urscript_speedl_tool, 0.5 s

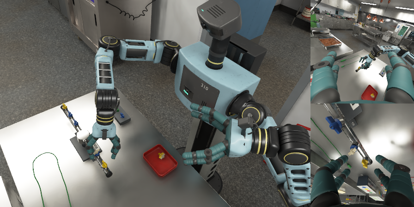R -149 758 491, -8 93 -36, 98 14 14, 61, tips 19 -39 131, 19 38 131, -19 38 131, -19 -38 131. L 119 447 353, -95 19 25, 20 -24 95, 112, tips 19 66 131, 19 -66 131, -19 -66 131, -19 66 131. Base. Camera 1738, 4 70 71, 100 -6 0

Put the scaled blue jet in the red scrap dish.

speedl(in_tool([0.011, -0.022, -0.003, 0.07, 0.08, 0.52]), a=5) # right
rq_move(143) # right
set_thumb([-0.001, 0.013, 0.000]) # right
set_index([0.000, -0.011, 0.000]) # right
set_middle([0.000, -0.011, 0.000]) # right
set_ring([0.000, 0.011, 0.000]) # right
speedl(in_tool([0.000, 0.000, 0.001, 0.00, 0.00, 0.00]), a=5) # left
rq_move(0) # left
set_thumb([0.000, 0.000, 0.000]) # left
set_index([0.000, 0.000, 0.000]) # left
set_middle([0.000, 0.000, 0.000]) # left
set_ring([0.000, 0.000, 0.000]) # left
set_base([0.000, 0.000, 0.000])
